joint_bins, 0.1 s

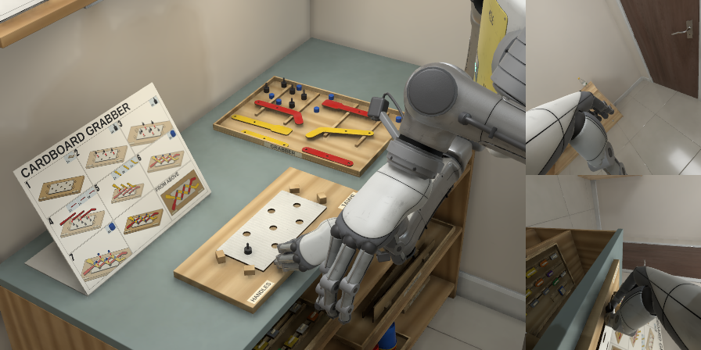R joints 0 13 -61 89 -61 -52 21, 469 -29 34, 68 -47 -56, 59 81 4, 1, tips 17 39 134, 17 65 135, 7 47 74, -11 44 66. L joints 120 137 -102 137 -108 92 -111, 325 508 480, 0 -1 -100, -64 -76 1, 104, tips 9 10 133, 25 -112 135, 6 -113 135, -11 -113 131. Torso joints 912. Base. Camera 345 1254 1159, 10 -81 -58, -99 -10 -4

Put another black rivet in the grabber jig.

127 129 130 133 137 130 126 0 128 129 128 128 128 128 128 128 127 128 129 127 128 128 128 128 128 128 128 255 128 128 128 128 128 128 128 128 128 128 128 128 128 128 128 128
